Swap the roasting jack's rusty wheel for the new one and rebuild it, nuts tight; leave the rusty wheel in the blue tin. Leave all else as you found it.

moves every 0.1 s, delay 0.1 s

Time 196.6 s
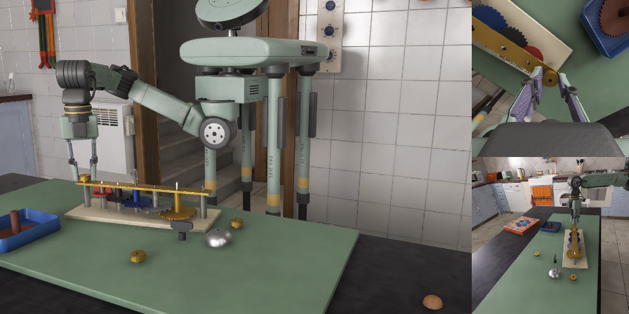C514 R404569495500600500406500465028e404518585

R500500500500496500510
R500500500500478500508
R500500500500458500500
R500500500500449500500
R500500500500447500500
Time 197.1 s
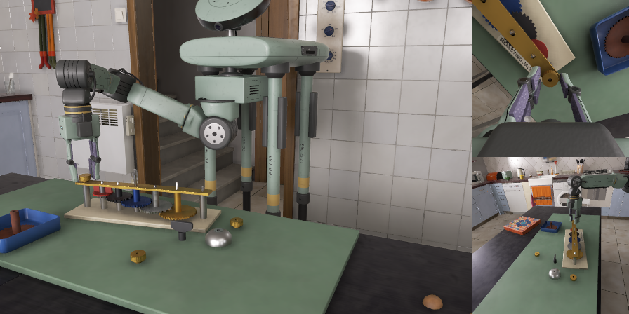C514 R404569495500600500428500431036e403520585

R500500500500447500500
R500500500500447500500e492521496
R500500500500446500500e494516497
R500501500500446500500e499502500
R500500500500447500500
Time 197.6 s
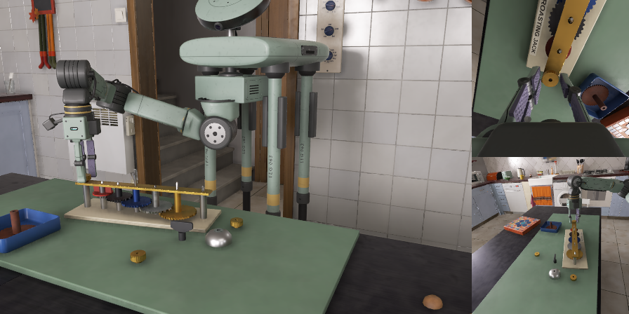C514 R404569495500600500517500401036e399530583

R500500500500447500500e500500500
R500500500500446500500e501499501
R500500500500446500500
R501500500500447500500e500500501
R500500500500446500500e500499501
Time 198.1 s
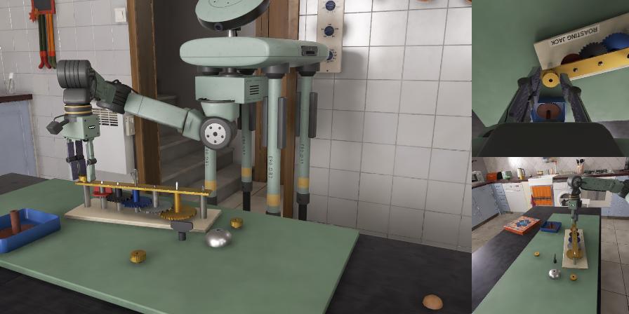C514 R404570495500600500591500459036e399530582

R500499501500447500500e501496502
R500500500500447500500e501498501
R500500500500446500500
R500500500500447500500e500500500
R500501500500446500500e500500500
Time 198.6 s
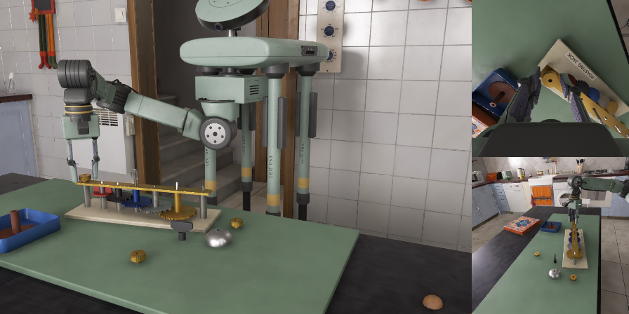C514 R404569495500600500585500553036e399530583

R500500500500446500500e501497501
R500500500500445499500e500500500
R499500500500446500500
R500500500500447500500e500500500
R500500500500446500500e501497500
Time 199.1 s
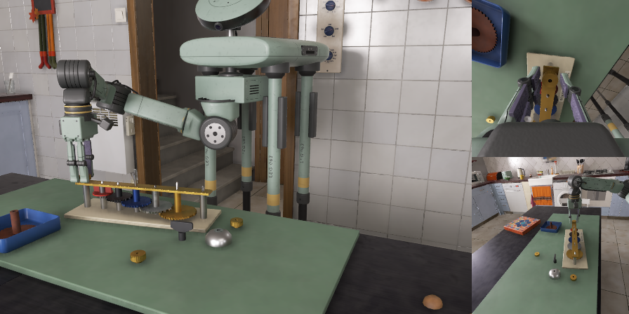C514 R404570495500600500503500600036e399531583

R500499500500447500500e502494501
R500500500500447500500e501497500
R500500500500447500500
R500500500500452500488
R500501500500485500500
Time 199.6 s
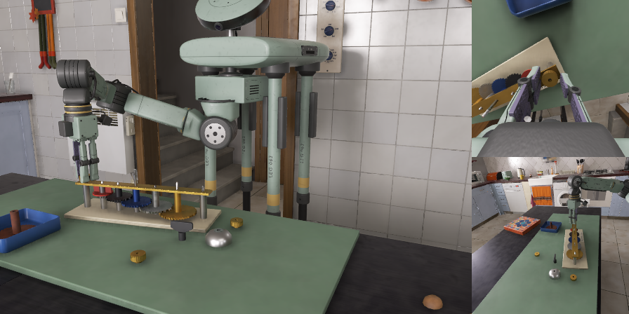C514 R404569495501600500420500560036e399530583

R500501500500521500500
R500500500500539500500
R500500500500543500500
R500500500500543500500
R500500500500543500490
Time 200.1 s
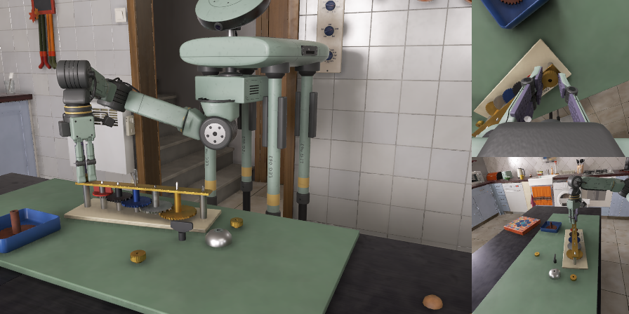C514 R404570495500600500452500588028e399529583

R500500500500538500490e506484503
R500500500500532500490
R500500500500530500500
R500500500500529500500
R500500500500530500500e499503499
